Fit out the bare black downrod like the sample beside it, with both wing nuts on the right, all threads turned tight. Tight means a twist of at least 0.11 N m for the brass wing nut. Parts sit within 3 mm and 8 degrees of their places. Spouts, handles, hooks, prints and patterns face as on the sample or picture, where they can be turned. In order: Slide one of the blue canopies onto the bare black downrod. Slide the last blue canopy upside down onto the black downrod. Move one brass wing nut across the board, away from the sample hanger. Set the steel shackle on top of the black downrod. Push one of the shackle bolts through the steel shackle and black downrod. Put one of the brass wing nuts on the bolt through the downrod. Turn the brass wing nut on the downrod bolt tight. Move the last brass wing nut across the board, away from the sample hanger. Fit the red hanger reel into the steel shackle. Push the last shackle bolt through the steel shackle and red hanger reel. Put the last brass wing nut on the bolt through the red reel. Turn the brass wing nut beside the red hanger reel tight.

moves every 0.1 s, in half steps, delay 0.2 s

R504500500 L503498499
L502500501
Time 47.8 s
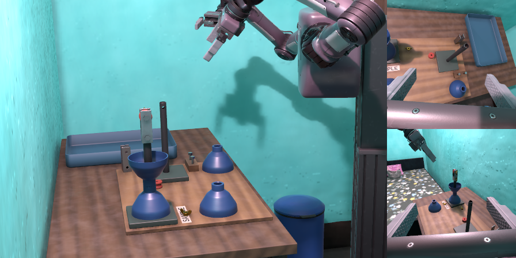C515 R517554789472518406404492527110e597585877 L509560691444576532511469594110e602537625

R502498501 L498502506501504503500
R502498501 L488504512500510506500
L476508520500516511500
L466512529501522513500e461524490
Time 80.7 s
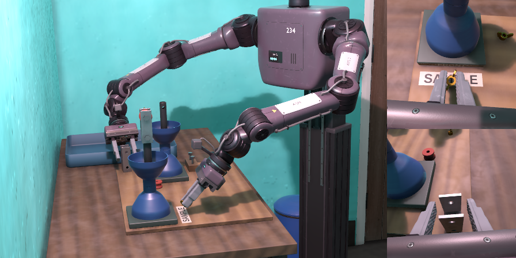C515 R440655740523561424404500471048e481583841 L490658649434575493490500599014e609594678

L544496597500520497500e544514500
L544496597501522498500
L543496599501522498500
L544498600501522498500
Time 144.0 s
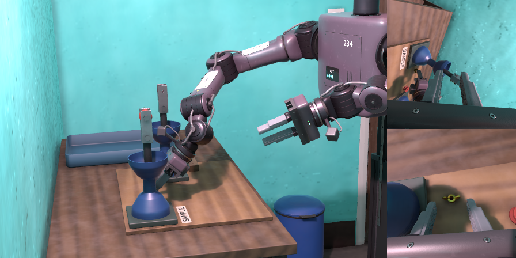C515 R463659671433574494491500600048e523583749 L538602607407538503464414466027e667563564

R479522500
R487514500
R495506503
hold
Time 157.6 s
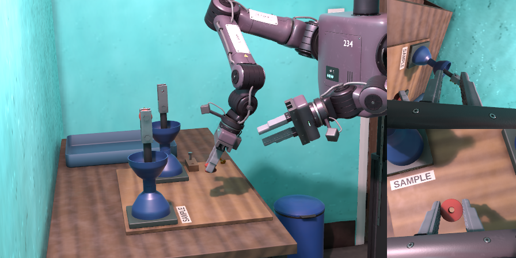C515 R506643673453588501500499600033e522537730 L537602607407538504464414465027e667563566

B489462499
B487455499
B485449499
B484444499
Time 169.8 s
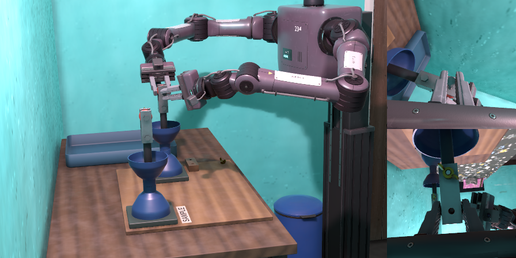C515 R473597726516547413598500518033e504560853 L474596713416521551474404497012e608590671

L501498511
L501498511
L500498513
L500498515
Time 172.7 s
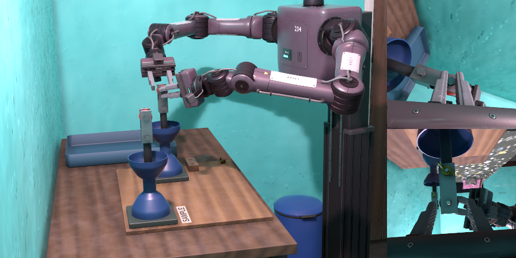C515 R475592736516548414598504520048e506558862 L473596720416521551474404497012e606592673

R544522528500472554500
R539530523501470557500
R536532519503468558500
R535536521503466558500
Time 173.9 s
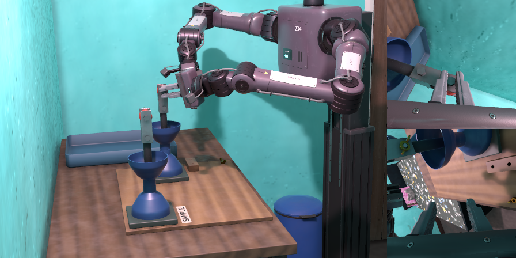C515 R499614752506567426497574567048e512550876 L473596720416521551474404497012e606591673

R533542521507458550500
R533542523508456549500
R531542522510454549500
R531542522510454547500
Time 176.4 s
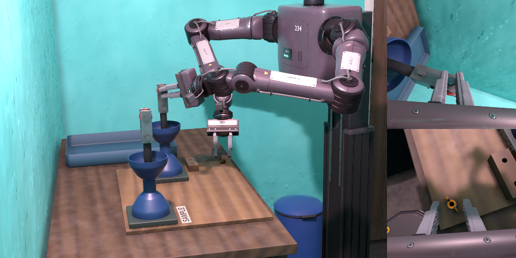C515 R521663755495582443400500509036e505566856 L473596720416521551474404497012e606591673

R502500501
hold
hold
R502500501500498500471
hold
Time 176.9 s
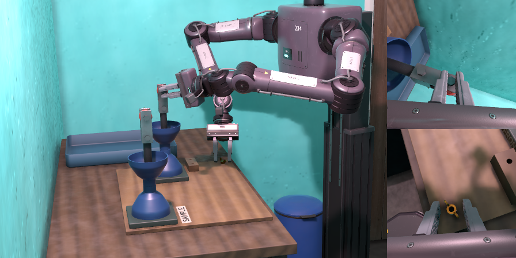C515 R521665754494582443400500509036e505567855 L473596720416521551474404497012e606591673

hold
R501498503
hold
hold
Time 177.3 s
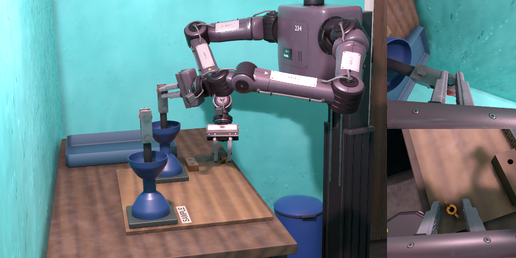C515 R521665754495582443400500508020e505567855 L473596720416521551474404497012e606591673

hold
hold
R500484500
R499460502
R486440498497508497500
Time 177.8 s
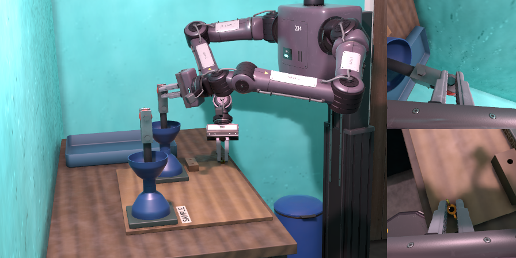C515 R521665754495582443400500509014e505566856 L473596720416521551474404497012e606591673

R463426491490522491500
R452424487482534484500e508478536
R452434487475544478500
R452440487471550472500
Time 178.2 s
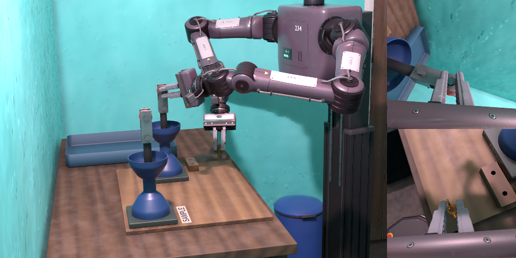C515 R515651753492579440402506520014e506561862 L473596720416521551474403497012e606592673

R452444487470550470500
R454444488468548469500
R454442488466546467500
R455442488465544464500
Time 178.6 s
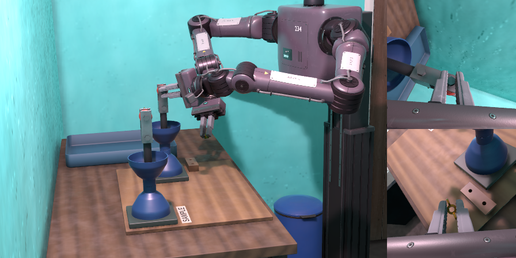C515 R504638749483567428420534550014e509563871 L473596720416521551474404497012e606592673

R455442488463542463500
R455444488461540463500e508510515
R454444488459536462500
R454440488457534462500
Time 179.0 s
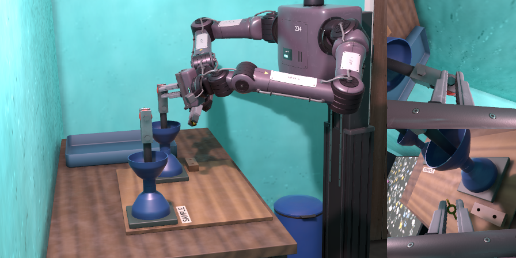C515 R493625747474552418453567558014e512566877 L473596720416521551474404497012e606592673

R457442491458532460500
R457442491456528459500
R455440488456524459500
R454438488458520460500e495510488
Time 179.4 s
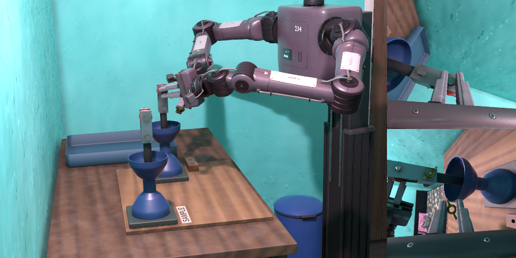C515 R483612744466533412491592538014e514570879 L473596720416521551474404497012e606592673

R450434485461516463500e491502482
R459444477472512475500
R480466469486506490500
R496484474
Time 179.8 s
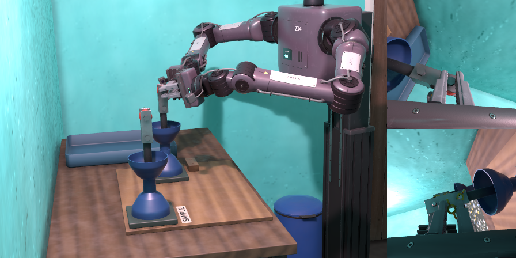C515 R471599740460517410523597508014e512571876 L473596720416521551474404497012e606592673

R502494488
hold
hold
hold
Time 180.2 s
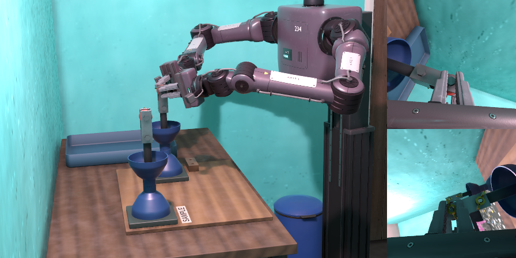C515 R470596736459515410526597504014e511571873 L473596720416521551474404497012e606592673

hold
R503498499502498501500
R504498495502496501500
R504498493
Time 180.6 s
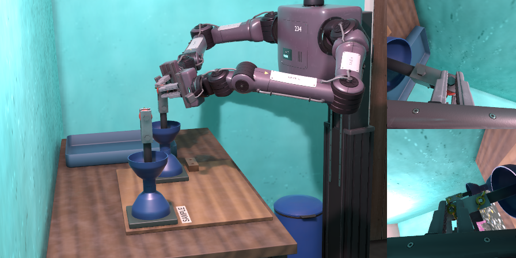C515 R470596736459515410526597505014e511571873 L473596720416521551474404497012e606592673

R506498494
R506498494
R504500495
R504500495
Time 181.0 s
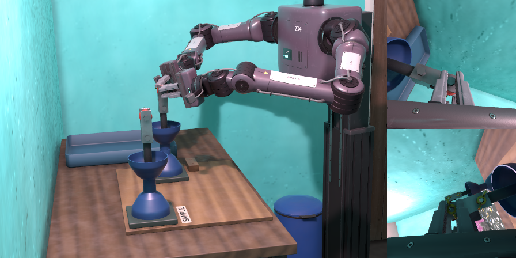C515 R470595734461516409525597506014e510571872 L473596720416521551474404497012e606592673

R503498497501500498500
R503500499501500490500
R503500499503500482500
R502500501505500476500
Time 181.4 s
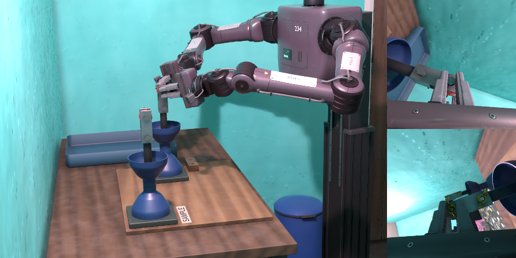C515 R471596733461516409527596506014e510571871 L473596720416521550474404497012e606592673

R504502501504500472500
R504502501504500474500
R502500501504500480500
R502500501
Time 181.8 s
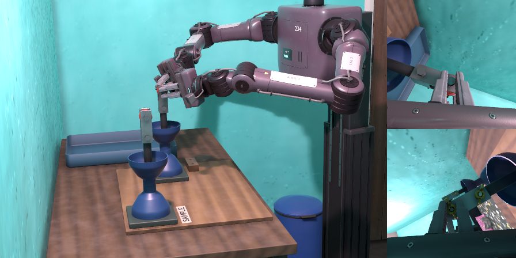C515 R471596733465526410545589508014e509569870 L473596720416521550474404497012e606592673

R502500501501500498500
hold
hold
R502500501502500501528
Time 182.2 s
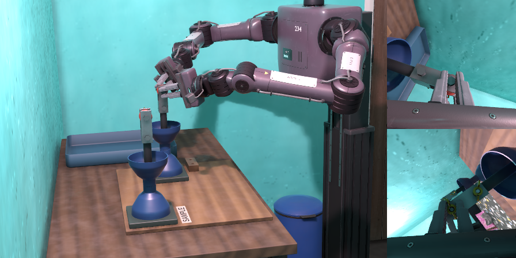C515 R471596733467529410550586509014e509568870 L473596720416521550474404497012e606592673

hold
hold
hold
R502496501500500500500
hold
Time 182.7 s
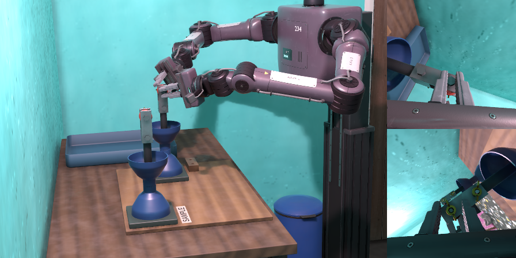C515 R471596733467530410550586510042e509568870 L473596720416521551474404497012e606592673

R501494503
R498490506
R504480508
R519468506499500504500
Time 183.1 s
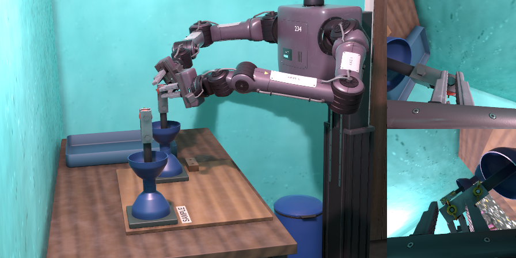C515 R470595733467530411550586510042e509568870 L473596720416521551474404497012e606592673

R522462503e499484502
R510462501499500504500e498484499
R494466498498500506500e497490491
R480472496498500506500e495492490
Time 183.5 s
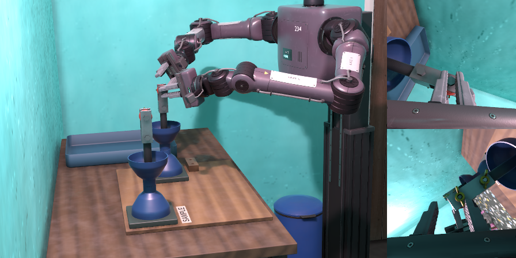C515 R473588734466529410548587510042e510565872 L473595720416521551474403496012e606592673

R470484495499500504500
R470500497499500504500
R471512497498500506500
R473520498500500506500
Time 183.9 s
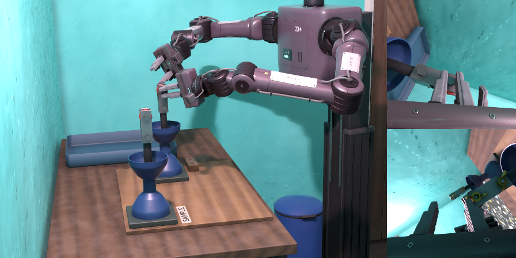C515 R468585733466527410545589509042e509564870 L473596720416521550474404497012e606592673

R482526498501500504500
R492530498499500504500
R504532501498500506500
R519528506
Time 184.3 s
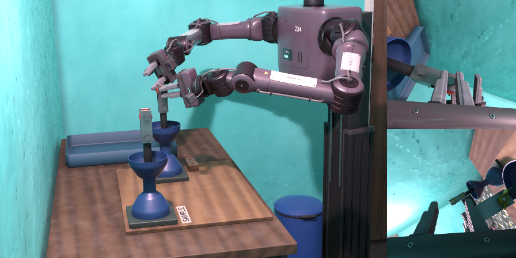C515 R463590732465525410542590508041e508567868 L473596720416521551474404497012e606592673

R531524508501500504500
R537510507501500504500
R539490508499500504500
R542474505498500506500e503486511
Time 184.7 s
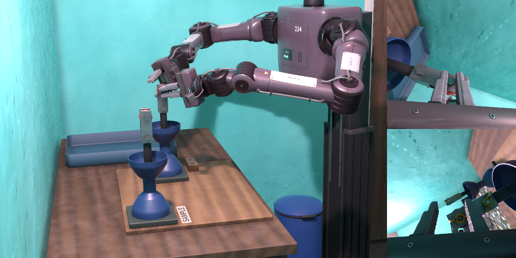C515 R468595733464523410539592508042e509569870 L473596720416521551474403497012e606592673

R535464502498500506500e501484504
R517460499499500504500
R499464497499500504500
R482468497498500506500
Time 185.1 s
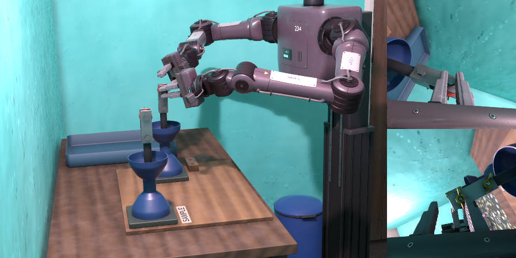C515 R474589734463521410536593507042e510567872 L473596720416521550474403496012e606591673

R474476496498500506500
R471496497501500504500
R470508497499500504500
R470514497498500506500
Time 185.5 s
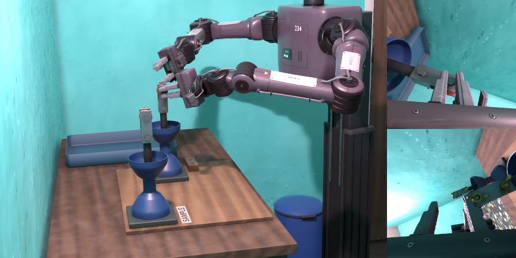C515 R469584732462520409532594507042e509566871 L473596720416521550474404497012e606591673

R475524499
R486532498499500504500
R499534502498500506500
R515530505500500506500
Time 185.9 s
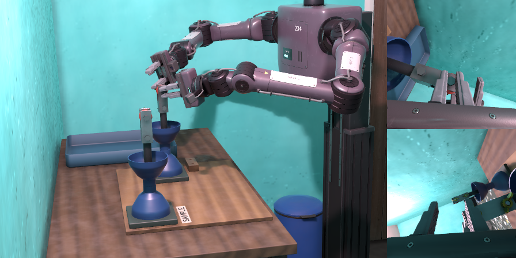C515 R464589732462517409529595506041e509569869 L473596720416521551474404497012e606591673

R527526506501502504500
R537510507499500504500
R544496507499500504500e503496509
R544480505501500504500
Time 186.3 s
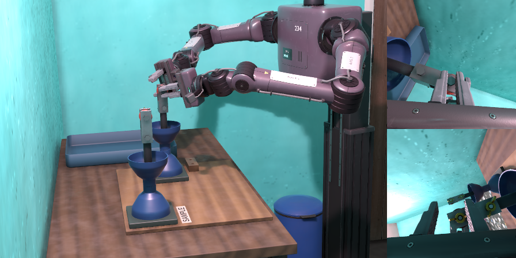C515 R468594733461515409525597505042e510571870 L473596720416521551474404497012e606591673

R539468504498500506500
R522462503498500506500
R504464499
R487466496499500504500
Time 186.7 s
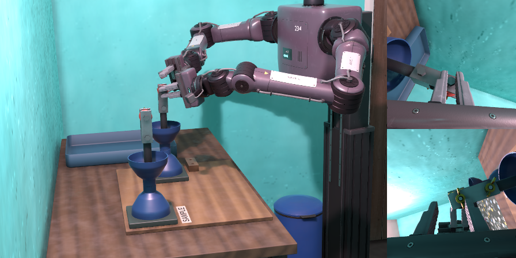C515 R475589734460513409522597505042e511569873 L473596720416521550474403496012e606592673

R476472495498500506500
R471490497498500506500
R470504497498500506500
R468510496498500506500
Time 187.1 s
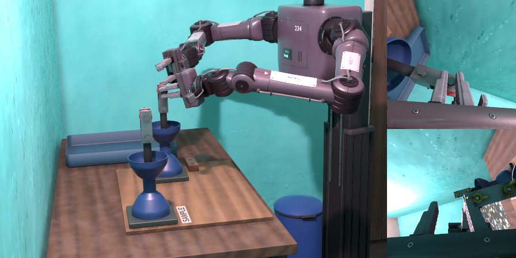C515 R471584732460511409519598504042e510568871 L473596720416521550474404497012e606591673

R473520498
R484528499499500504500
R496532501500500506500
R511532504501500504500e499510496
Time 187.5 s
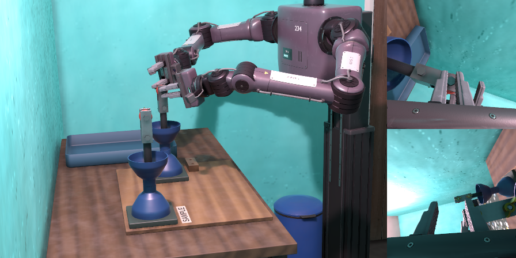C515 R465588732460509409515599503042e509570869 L473596720416521551474404497012e606591673

R521530507501500504500e501510498
R531526508501500504500e503512503
R546516508501500503500e504506508
R551490505501500504500
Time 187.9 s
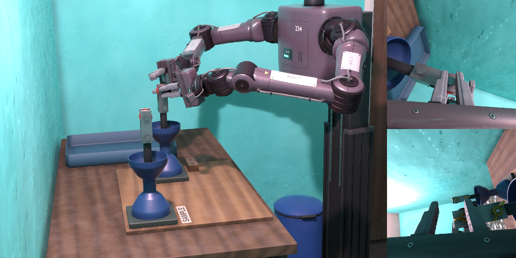C515 R468593733459507409511599502041e510573870 L473596720416521551474403497012e606592673

R547474502501498504500
R535464501499498504500
R515454498496498505500
R495464496498498506500
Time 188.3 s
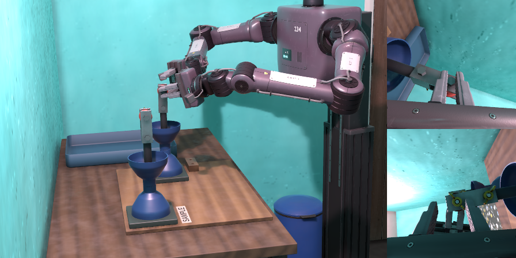C515 R476590734459506409508600503042e511572872 L473596720416521551474404496012e606592673

R480470496
R474484496499500504500
R470498497498502506500
R468504496498502506500
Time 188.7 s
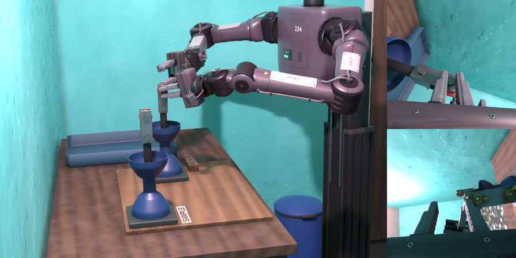C515 R472584733460504409505600502042e510570871 L473596720416521550474404497012e606592673

R472514496499500504500
R480526496499500504500
R492532500501500504500
R505532504500500506500
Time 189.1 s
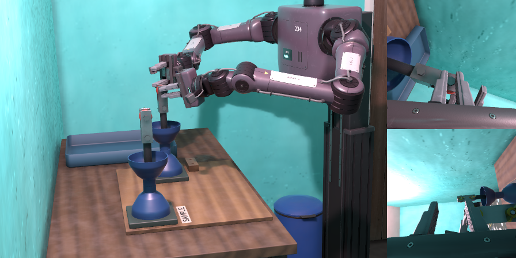C515 R466587731459501409501600501041e509572869 L473596720416521551474404497012e606592673

R517534507e501512496
R529532509501500503500e502508501
R542522507501500504500
R547500504501500504500
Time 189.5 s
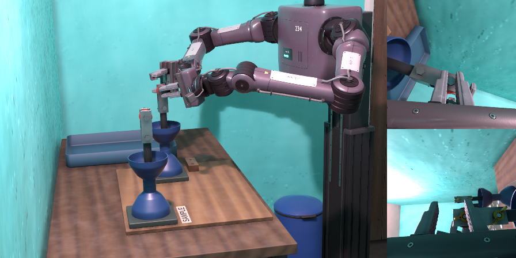C515 R468592733459499409498600500041e510574869 L473596720416521551474403497012e606592673

R541492502
R523490501
R500500500
R482510498
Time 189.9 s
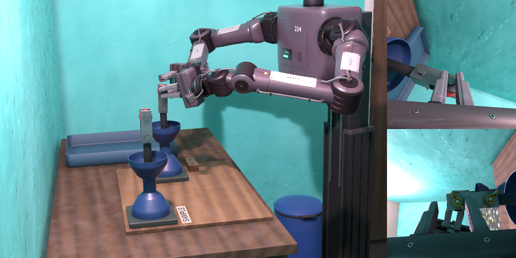C515 R475592733459498409496600500042e510575871 L473596720416521550474404497012e606592673

R478514497
R485510495
R493504496499500502500
hold
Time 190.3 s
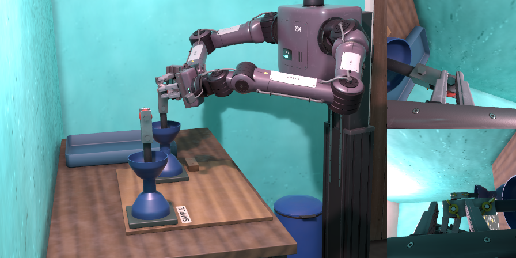C515 R471595732459498409496600500042e510576869 L473596720416521551474404497012e606592673

R502500501
hold
hold
R508498502
R510498503
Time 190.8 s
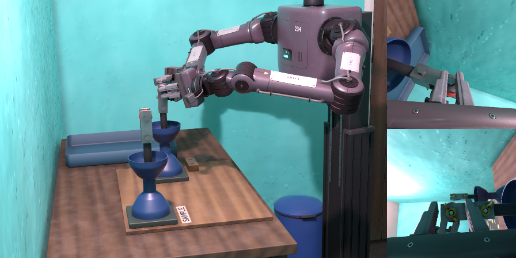C515 R470595732459498409495600500042e510576868 L473596720416521550474404497012e606592673

hold
hold
hold
R504500501500500500460
